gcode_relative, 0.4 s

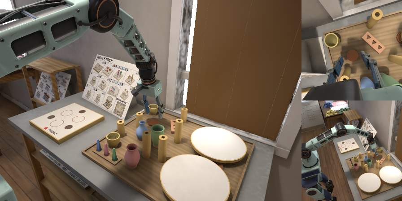R 732 59 78, 25 0 -97, 1 -100 0, 68. Base. Camera 55 -403 539, 73 52 -44, 59 -81 2

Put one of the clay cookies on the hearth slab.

G91 G1 X1.4 Y-0.4 Z-26.6 A-0.5 B0.5 C0.0 S68.1
